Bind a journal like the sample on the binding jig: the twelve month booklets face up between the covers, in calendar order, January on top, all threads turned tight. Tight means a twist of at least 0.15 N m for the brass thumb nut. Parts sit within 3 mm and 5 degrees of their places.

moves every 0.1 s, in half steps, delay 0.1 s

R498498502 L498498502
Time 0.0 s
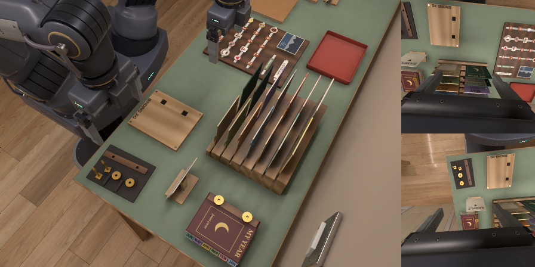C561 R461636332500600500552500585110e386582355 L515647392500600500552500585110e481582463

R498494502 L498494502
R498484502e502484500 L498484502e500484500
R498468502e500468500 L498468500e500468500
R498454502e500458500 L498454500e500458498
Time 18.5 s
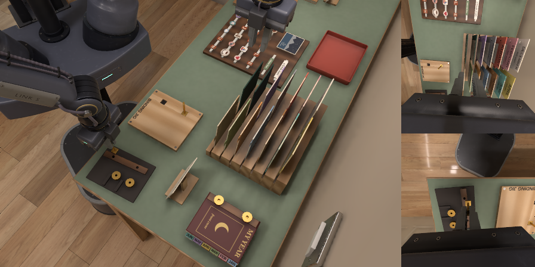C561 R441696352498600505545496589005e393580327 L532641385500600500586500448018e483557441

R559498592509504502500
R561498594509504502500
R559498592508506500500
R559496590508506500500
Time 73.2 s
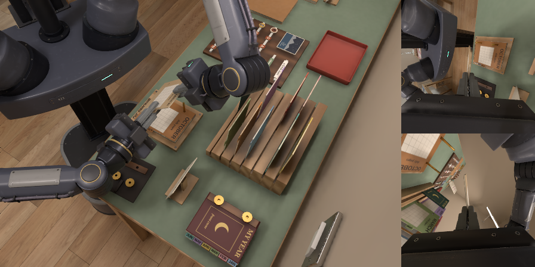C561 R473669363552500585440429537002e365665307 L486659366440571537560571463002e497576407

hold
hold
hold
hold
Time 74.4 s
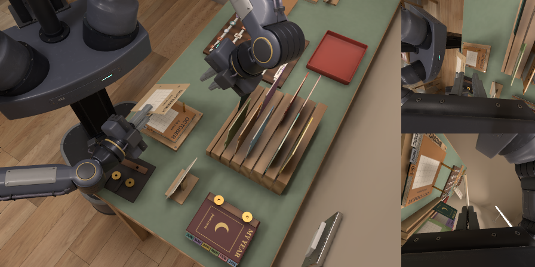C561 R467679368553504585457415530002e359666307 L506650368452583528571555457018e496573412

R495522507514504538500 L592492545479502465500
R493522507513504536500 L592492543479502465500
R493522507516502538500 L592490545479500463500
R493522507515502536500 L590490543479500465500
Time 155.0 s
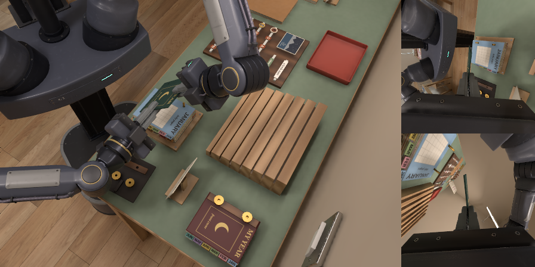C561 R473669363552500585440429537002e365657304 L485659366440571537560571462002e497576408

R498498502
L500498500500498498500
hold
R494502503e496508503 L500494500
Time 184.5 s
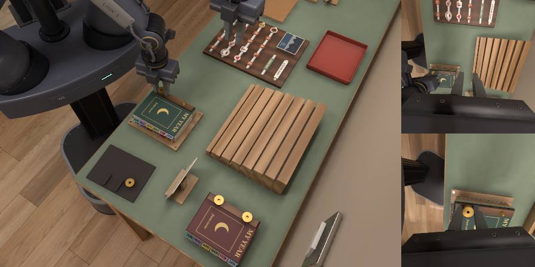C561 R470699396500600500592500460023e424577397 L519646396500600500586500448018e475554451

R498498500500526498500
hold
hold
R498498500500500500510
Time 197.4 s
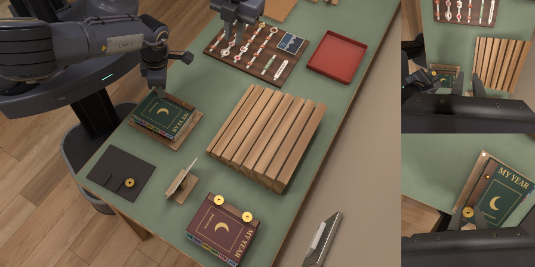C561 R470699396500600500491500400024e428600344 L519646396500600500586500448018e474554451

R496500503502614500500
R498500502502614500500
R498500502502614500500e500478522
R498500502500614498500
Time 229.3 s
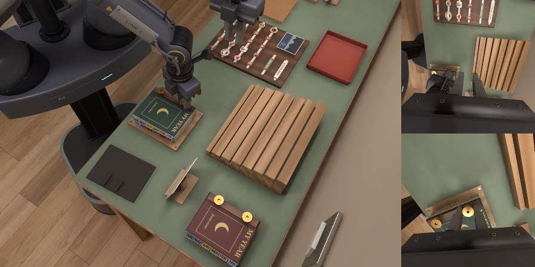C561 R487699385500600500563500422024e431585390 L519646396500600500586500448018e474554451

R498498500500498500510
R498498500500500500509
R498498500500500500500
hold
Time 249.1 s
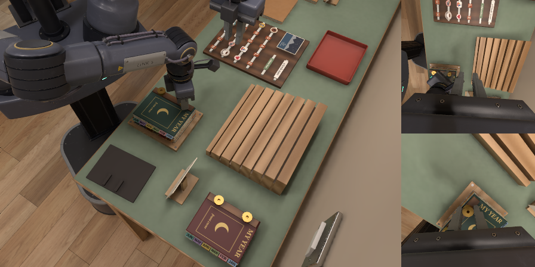C561 R487700385500600500524500403024e430610341 L519646396500600500586500448018e474554451

R498498500500546498500
R498498500500586500500
R498498500500608500500
R498498500500612498500e500482512
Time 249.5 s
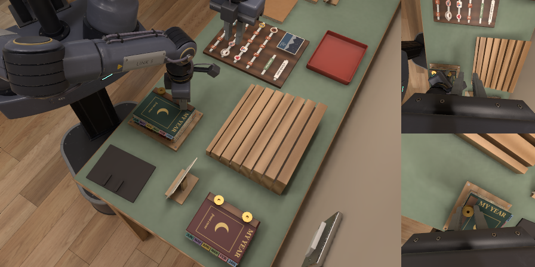C561 R487700385500600500493500400024e430608342 L519646396500600500586500448018e474554451

R496498501500612498500
R498498500500612500500
R498498500500614500500
R498498500500614500500
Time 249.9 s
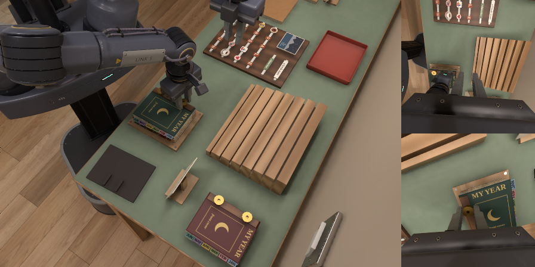C561 R487700385500600500423500436024e430604345 L519646396500600500586500448018e474554452

R498498500500612500500e502480520
R498498500500614500500
R498498500500614498500
R498498500500612498500
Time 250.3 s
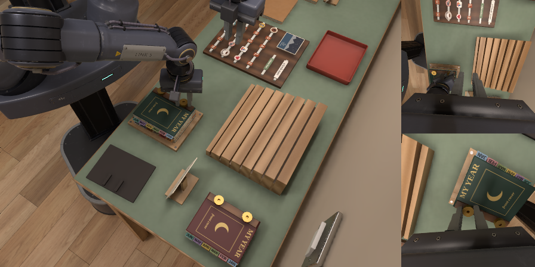C561 R487700385500600500401500513024e431599350 L519646396500600500586500448018e474554451

R498498500500614500500e503482526
R498498500500616500500
R498498500500614498500
R498498500500614498500
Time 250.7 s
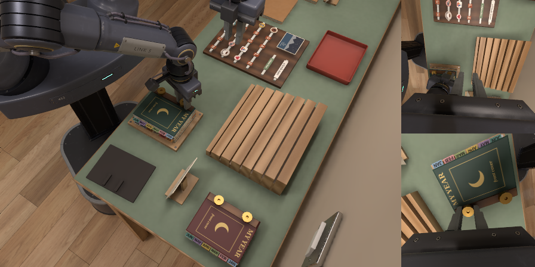C561 R487700385500600500441500581024e431595356 L519646396500600500586500448018e474554451

R498498500500612500500
R498498500500614500500
R496498501500616500500e503486534
R496498501500614500500
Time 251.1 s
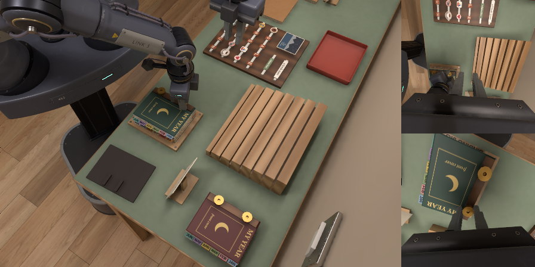C561 R487700385500600500519500598024e431590364 L519646396500600500586500448018e474554451

R496498501500614500500
R498500500500614500500
R498500500500612500500
R498500500500614498500
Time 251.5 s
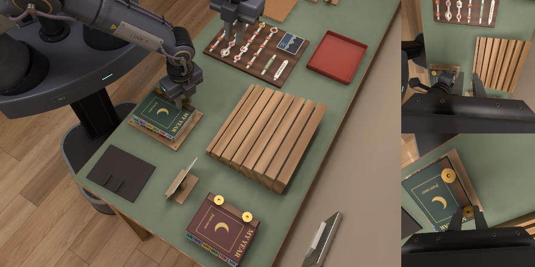C561 R487700385500600500584500554024e431587371 L519646396500600500586500448018e474554451

R498500500498614498500
R498498500500614500500
R498498500500612500500e501498536
R498498500500608500500
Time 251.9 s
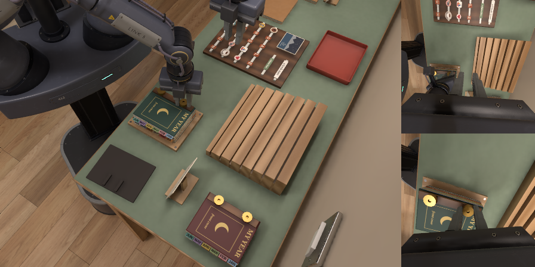C561 R487700385500600500597500476023e431586381 L519646396500600500586500448018e474554451

R498498500500570498500
hold
hold
hold
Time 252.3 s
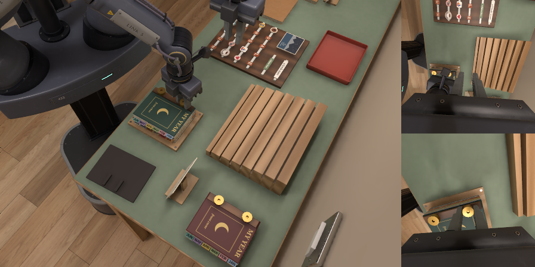C561 R487700385500600500573500432023e431585386 L519646396500600500586500448018e474554451

R498498500500502500528
hold
hold
hold
hold
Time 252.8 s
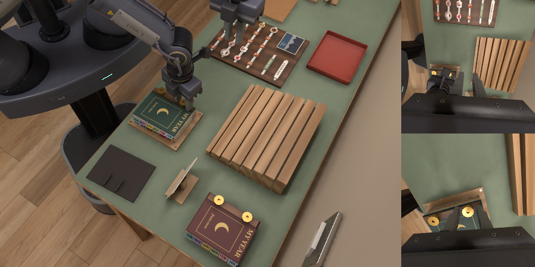C561 R487700385500600500573500431044e431585386 L519646396500600500586500448018e474554451

hold
R496486501
R496462501
R495434497
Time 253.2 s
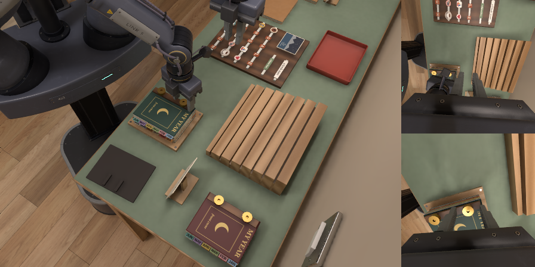C561 R487698385500600500573500431051e431585386 L519646396500600500586500448018e474554451

R492414489
R484408481
R478412470
R474414462
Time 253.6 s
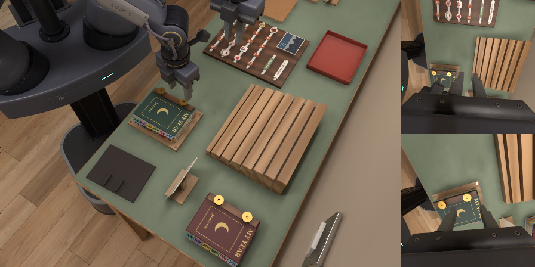C561 R485681383500600500573500431051e424575385 L519646396500600500586500448018e474554451

R471416457
R472428461
R478446470
R486466482
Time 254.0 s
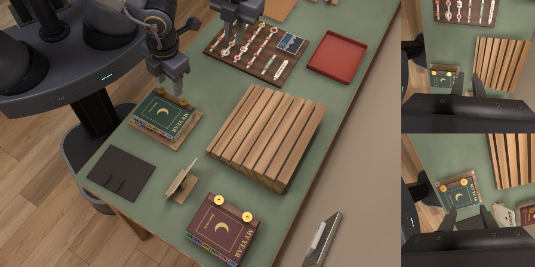C561 R480665374501600500573500431051e413566380 L519646396500600500586500448018e474554451

hold
R496496499
hold
hold
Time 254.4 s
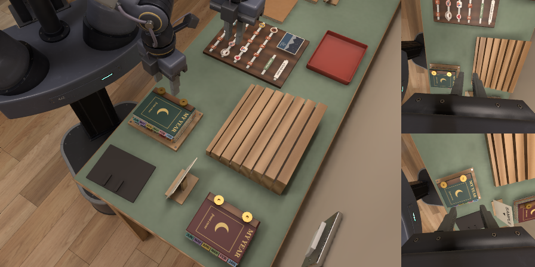C561 R479662373500600500573500431051e411564379 L519646396500600500586500448018e474554451

hold
hold
hold
hold
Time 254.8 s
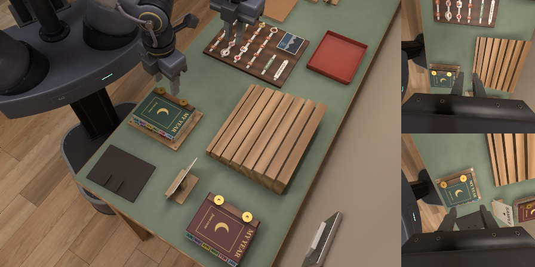C561 R479662373500600500573500431051e411564379 L519646396500600500586500448018e474554451

hold
hold
hold
hold
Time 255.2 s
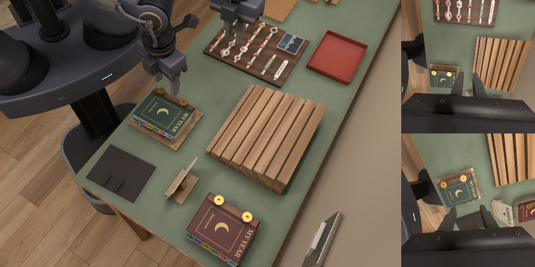C561 R479662373500600500573500431051e411564379 L519646396500600500586500448018e474554451

done
